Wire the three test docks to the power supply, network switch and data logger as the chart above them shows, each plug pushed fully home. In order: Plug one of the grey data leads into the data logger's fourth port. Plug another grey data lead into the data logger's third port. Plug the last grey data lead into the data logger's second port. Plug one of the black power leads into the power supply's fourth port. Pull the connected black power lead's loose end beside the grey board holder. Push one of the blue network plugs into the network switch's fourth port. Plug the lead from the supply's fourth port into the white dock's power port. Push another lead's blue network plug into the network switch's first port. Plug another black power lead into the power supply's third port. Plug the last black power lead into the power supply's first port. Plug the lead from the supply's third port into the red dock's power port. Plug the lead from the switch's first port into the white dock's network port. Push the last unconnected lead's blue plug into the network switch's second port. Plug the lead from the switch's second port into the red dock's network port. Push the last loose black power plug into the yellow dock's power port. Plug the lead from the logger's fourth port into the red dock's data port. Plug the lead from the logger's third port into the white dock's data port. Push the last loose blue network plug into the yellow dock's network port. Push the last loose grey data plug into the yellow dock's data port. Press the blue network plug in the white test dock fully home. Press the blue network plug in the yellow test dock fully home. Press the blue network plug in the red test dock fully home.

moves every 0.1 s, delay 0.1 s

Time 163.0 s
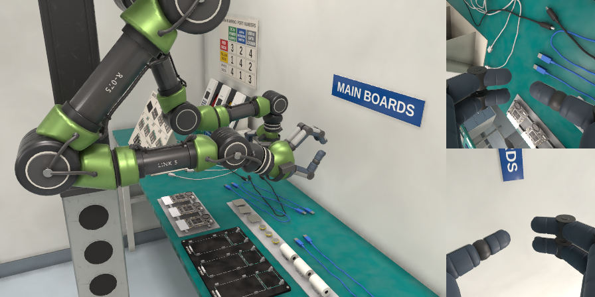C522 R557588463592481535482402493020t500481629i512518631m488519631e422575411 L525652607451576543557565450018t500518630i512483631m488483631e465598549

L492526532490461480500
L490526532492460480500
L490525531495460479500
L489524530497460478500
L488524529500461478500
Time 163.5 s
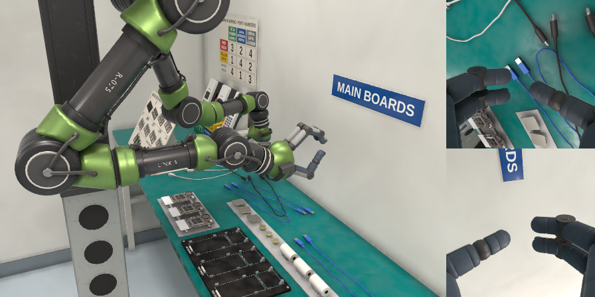C522 R557588463592481535482402493020t500481629i512518631m488519631e422575411 L522664619462592505592538488018t500518630i512483631m488483631e465596559

L488523527502461478500
L489521524505462479500
L490518519506465481500
L492514513507470484500
L495510507506477488500
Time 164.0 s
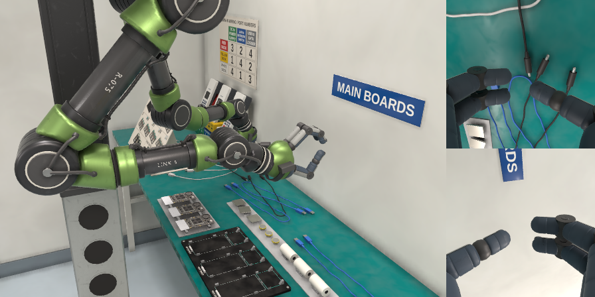C522 R557588463592481535482402493020t500481629i512518631m488519631e422575411 L518673630492600496591509541018t500518630i512483631m488483631e457598558

L497505502505486493500
hold
hold
hold
L497515505500499501500
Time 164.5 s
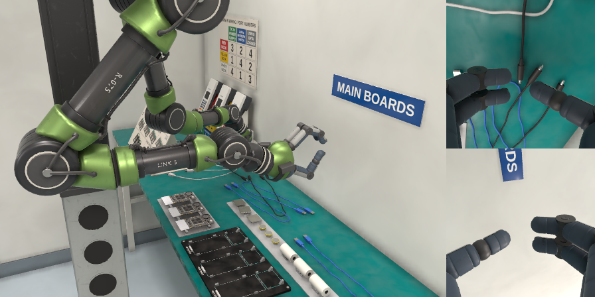C522 R557588463592481535482402493020t500481629i512518631m488519631e422575411 L517675631500600500583500556018t500518630i512483631m488483631e453600553

L494529511500498501500
L492540513
L493539510
L495533505
L498525502
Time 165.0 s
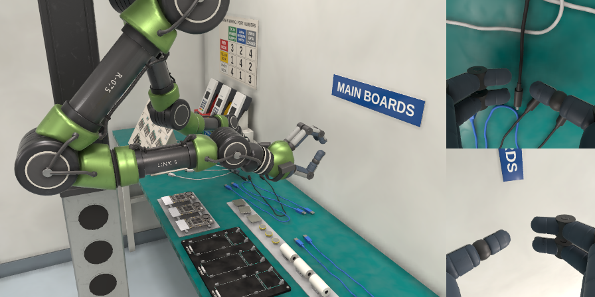C522 R557588463592481535482402493020t500481629i512518631m488519631e422575411 L515688635499600500582501557018t500518630i512483631m488483631e456598559

L499515500
hold
L499501499
hold
Lt500502501
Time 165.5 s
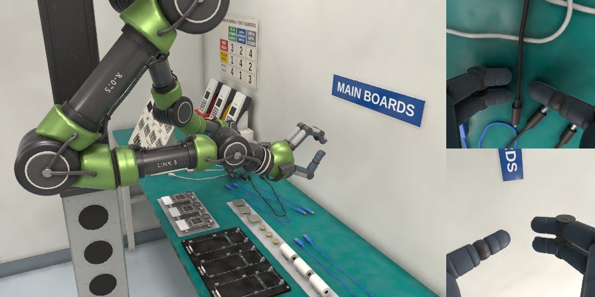C522 R557588463592481535482402493020t500481629i512518631m488519631e422575411 L515693636500600500582500557017t500517629i512483631m488483631e458597562

hold
Lt500496501i500505500m500505500
hold
Li500505500m500505500
Lt500495500i500505500m500505500
Lt500495500i500505500m500505500
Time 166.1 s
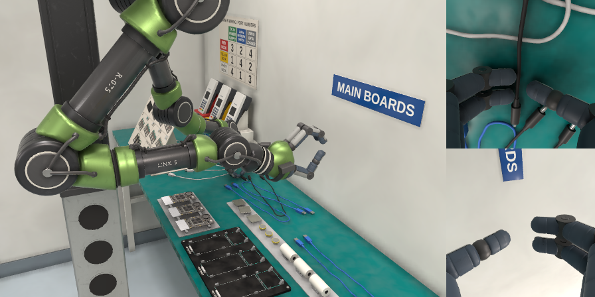C522 R557588463592481535482402493020t500481629i512518631m488519631e422575411 L515693636500600500582500557009t500514630i512487631m488487631e458597562

Lt500495500i500505500m500505500
Lt500495500i500506500m500505500
Lt500495500i500506500m500505500
L498494497t500495500i500506500m500505500
L497483496500501500500t500495500i500506499m500506499
